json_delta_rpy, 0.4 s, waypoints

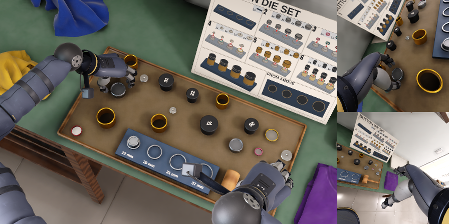R 433 5 396, 0 0 -100, 100 0 0, 96, tips 15 -12 123, 21 106 124, 4 106 125, -13 107 122, -28 104 102. L 540 501 46, -1 0 -100, -87 50 1, 55, tips 15 -12 124, 23 -82 126, 6 -82 125, -10 -40 66, -21 -39 59. Camera 147 -38 1321, 31 27 -91, 65 -76 0

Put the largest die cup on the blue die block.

{"right": {"position": {"x": -0.4, "y": 0.0, "z": -0.3}}, "left": {"position": {"x": -0.5, "y": 0.3, "z": -3.7}, "rotation": {"roll": 0.3, "pitch": -0.4, "yaw": -0.1}, "grip": 0.55, "thumb": {"thumb_x": 0.1, "thumb_y": -2.6, "thumb_z": 0.0}, "index": {"index_x": 0.0, "index_y": 1.9, "index_z": 0.0}, "middle": {"middle_x": 0.0, "middle_y": 1.9, "middle_z": 0.0}, "ring": {"ring_x": 0.0, "ring_y": 0.2, "ring_z": -0.1}, "little": {"little_x": 0.2, "little_y": 0.0, "little_z": 0.1}}}
